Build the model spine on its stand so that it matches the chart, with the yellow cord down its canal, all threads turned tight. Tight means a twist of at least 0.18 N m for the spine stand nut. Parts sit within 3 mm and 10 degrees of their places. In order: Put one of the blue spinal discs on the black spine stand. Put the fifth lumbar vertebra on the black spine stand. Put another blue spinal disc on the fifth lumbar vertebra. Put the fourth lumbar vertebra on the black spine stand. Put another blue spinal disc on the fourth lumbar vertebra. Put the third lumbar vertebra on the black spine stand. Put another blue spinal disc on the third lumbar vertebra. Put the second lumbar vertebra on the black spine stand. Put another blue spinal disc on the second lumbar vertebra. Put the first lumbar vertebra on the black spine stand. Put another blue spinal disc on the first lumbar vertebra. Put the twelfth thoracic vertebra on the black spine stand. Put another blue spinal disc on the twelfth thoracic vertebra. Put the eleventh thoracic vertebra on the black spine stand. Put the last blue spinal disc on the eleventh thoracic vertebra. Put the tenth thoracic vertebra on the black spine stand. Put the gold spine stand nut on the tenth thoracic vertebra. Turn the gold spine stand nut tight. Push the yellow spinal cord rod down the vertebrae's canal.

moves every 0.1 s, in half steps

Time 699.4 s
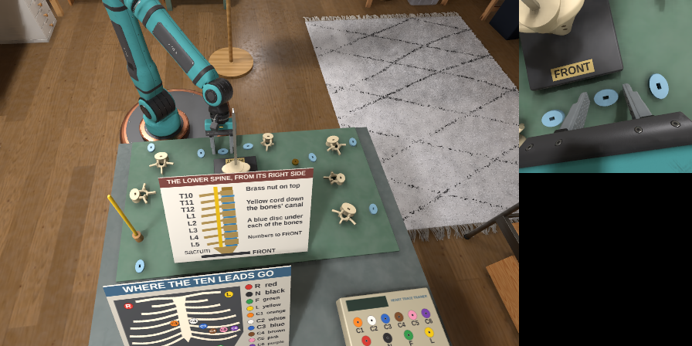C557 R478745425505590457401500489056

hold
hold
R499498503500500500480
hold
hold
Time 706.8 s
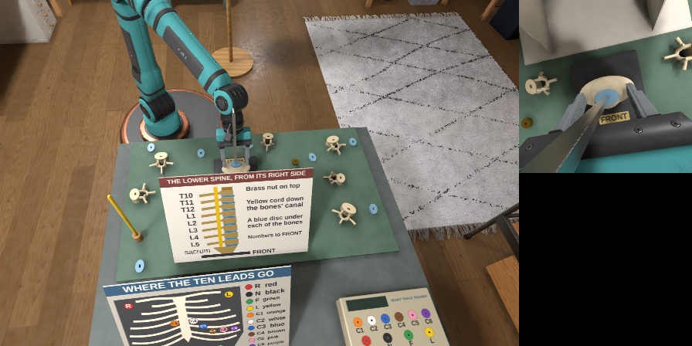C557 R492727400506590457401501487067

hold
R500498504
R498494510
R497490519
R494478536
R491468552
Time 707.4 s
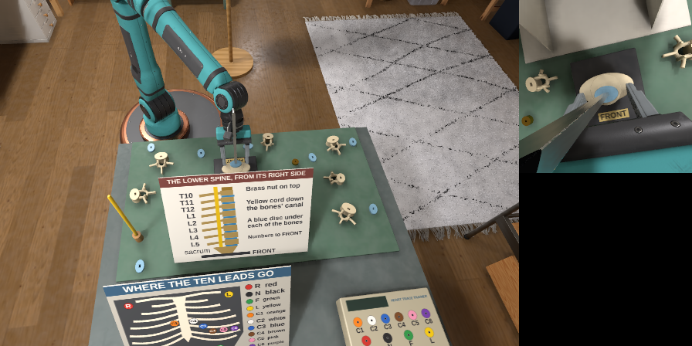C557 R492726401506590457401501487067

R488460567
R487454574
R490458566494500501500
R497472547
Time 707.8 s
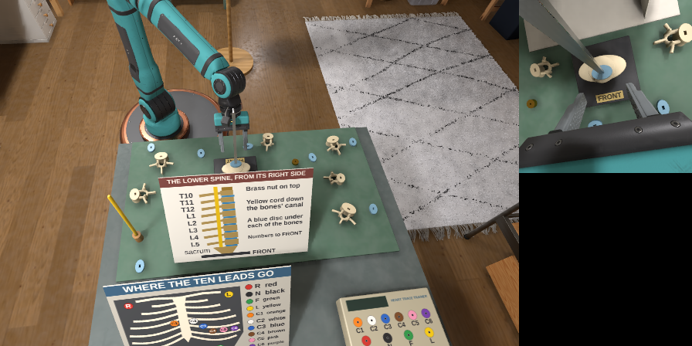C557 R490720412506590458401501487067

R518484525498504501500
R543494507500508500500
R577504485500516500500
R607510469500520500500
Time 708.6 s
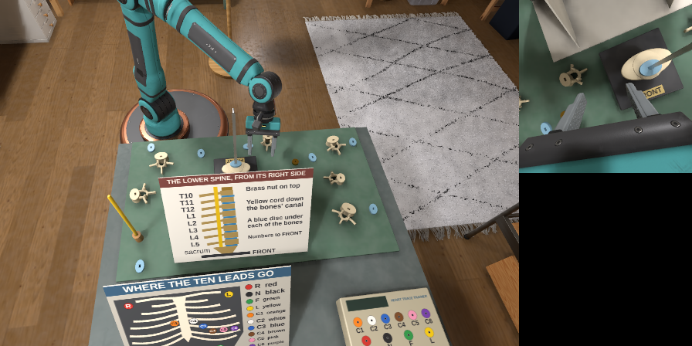C557 R517722406497591458400500507067

R641522428500528500500
R640520426500530500500
R639520424500530500500
R641518423500530500500
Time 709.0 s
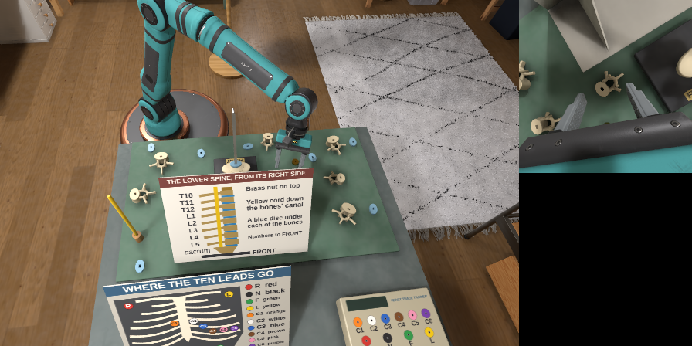C557 R540725394490591460403500523067

R638518422499530498500
R637518420499530498500
R636518421499530498500
R634518422500530500500
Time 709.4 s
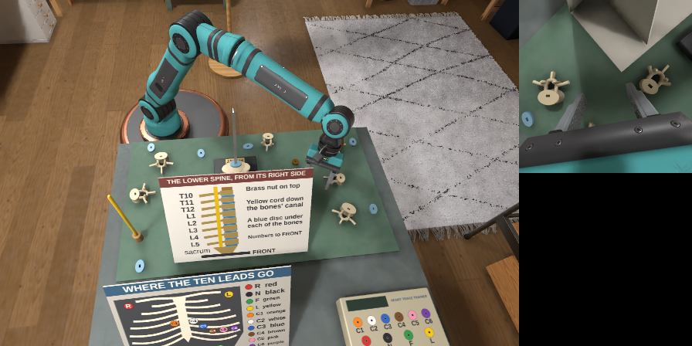C557 R563728381484591463408500540067

R624518429500526500500
R610516437500524500500
R589516449499520498500
R570514462497516499500
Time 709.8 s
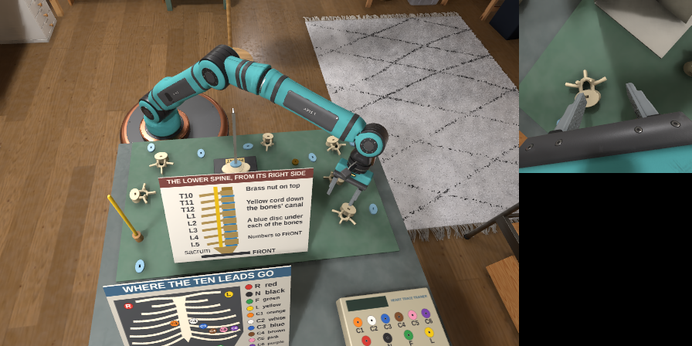C557 R582732370478592466415499553067

R548514474
R529512487498506501500
R515506493
hold
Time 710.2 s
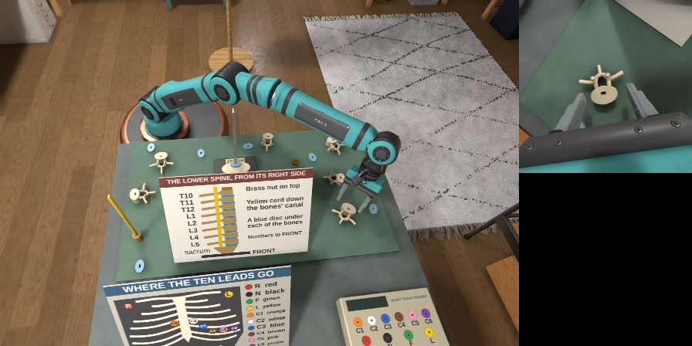C557 R588734367476591467418500557067

hold
hold
R500510500
R502526499500498500500
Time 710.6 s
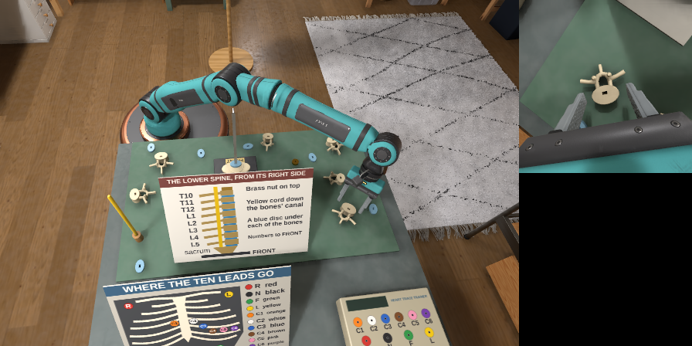C557 R589735366476591467418500557067

R502542499
R500550500
R500542500
R498530501
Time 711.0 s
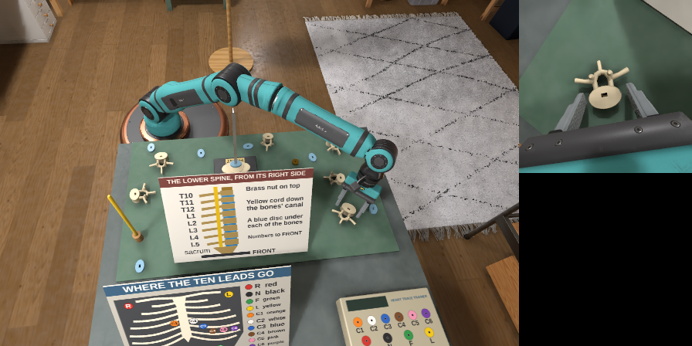C557 R589743366476591467418500557067

R499514503
R499504503
hold
hold
R499498503500500500480
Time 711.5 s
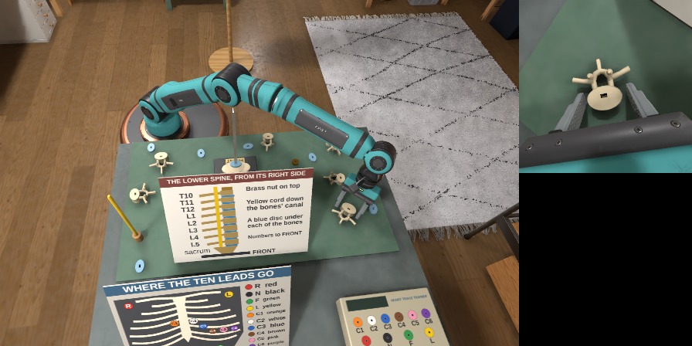C557 R589745366477591467418500557067

hold
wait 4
R498496501
R499488503
R497474503
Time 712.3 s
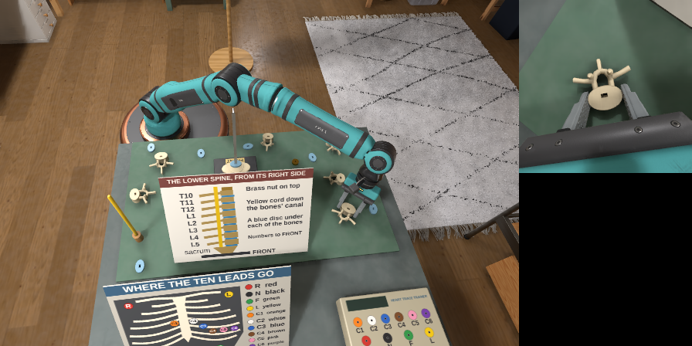C557 R589744366477591467418500557051

R490450511499496498500
R478426523499494498500
R455404542500488500500
R436390557500482500500
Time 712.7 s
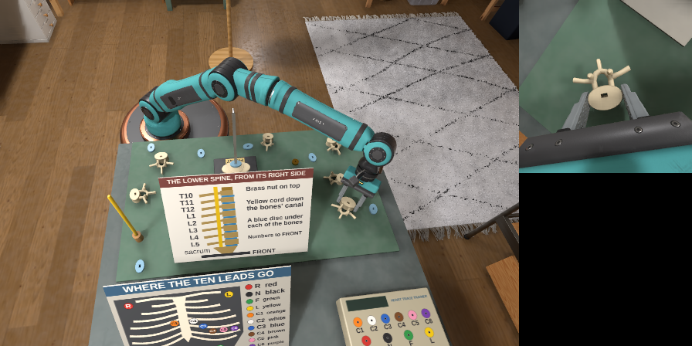C557 R586735369478591466416500554051

R419384567500478500500
R409382572500476500500
R404384570500476500500
R404384565500474500500
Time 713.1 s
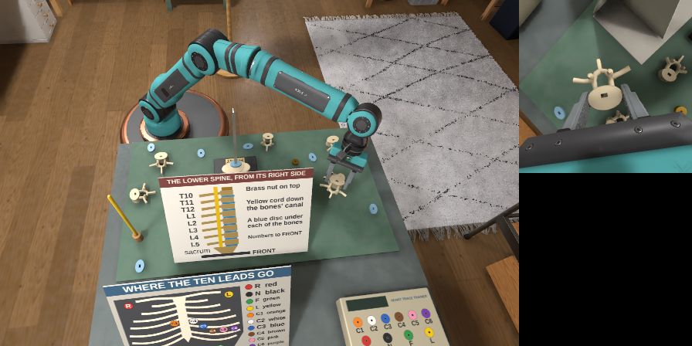C557 R573717379483591463410500543051

R402382560500474500500
R400380556500474500500
R397380553501476502500
R397382549501476502500
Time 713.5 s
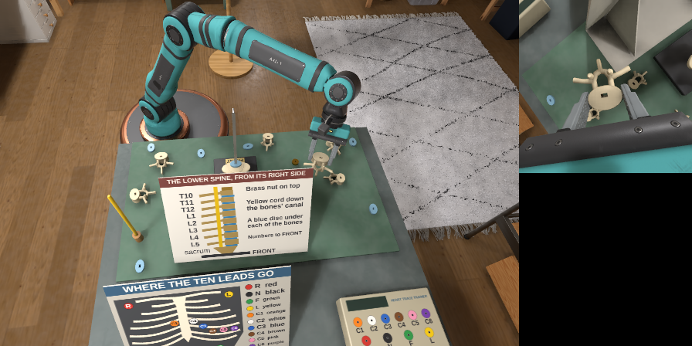C557 R556698388488591461404500529051

R394382543501478502500
R390384539500478500500
R386384534500478500500
R382388529500476500500
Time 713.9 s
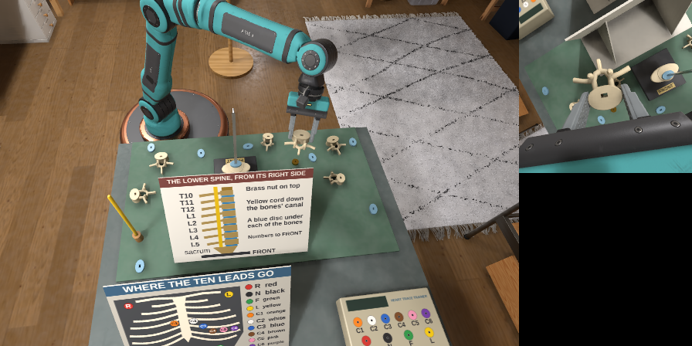C557 R541682394493591460402500518051

R378392527500476500500
R375398524500476500500
R369406522500478500500
R368418523501478502500
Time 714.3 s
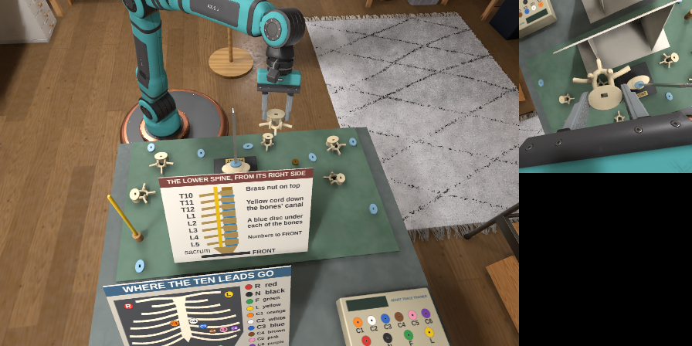C557 R519663398500591459400500502051

R373436520501480502500
R383454518498480501500
R402474516498484501500
R419488515498488501500
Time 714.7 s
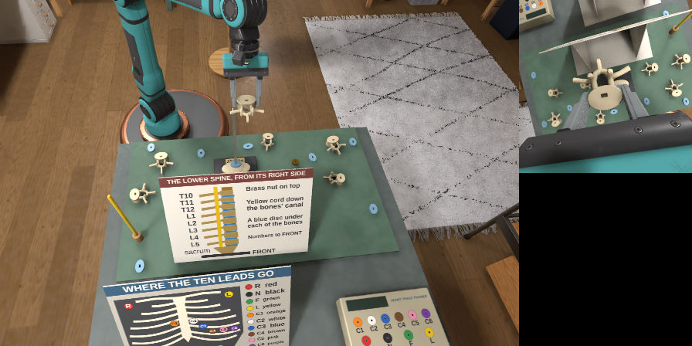C557 R499655400504591459400500490051

R444498512500492500500
R464506508
R481506506
hold
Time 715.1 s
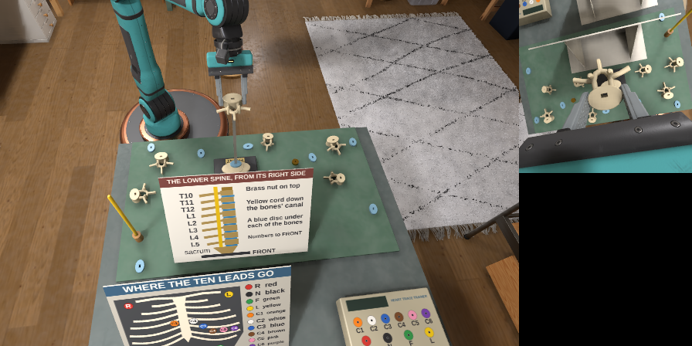C557 R492655401505591460401500487051

hold
hold
hold
R503500501503500501500
R504502500504502500500
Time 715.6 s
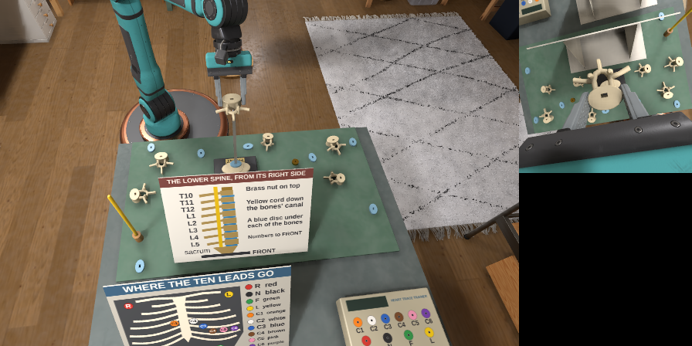C557 R491656401505592460401500487051

R504506500
R503510501
R502512504
R501516502
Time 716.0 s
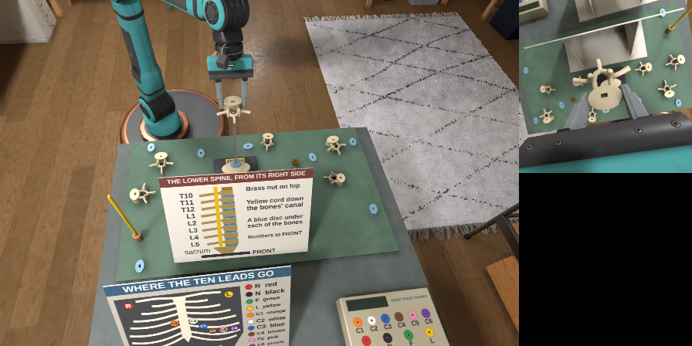C557 R492658401505592462401500488051

R501518502
R499524503
R499530503
R499536503497500499500
